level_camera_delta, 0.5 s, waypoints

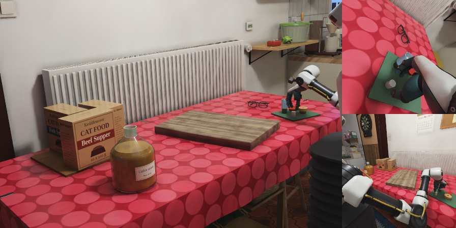R 638 556 1979, 0 100 0, -33 0 94, 37, tips 15 21 125, 24 73 126, 7 73 126, -10 40 66, -22 39 60. Base. Camera 623, -2 27 96, 100 6 0

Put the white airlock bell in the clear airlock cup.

R500526500500500500499i500500500m500500500r500500500l500500500 B500500500
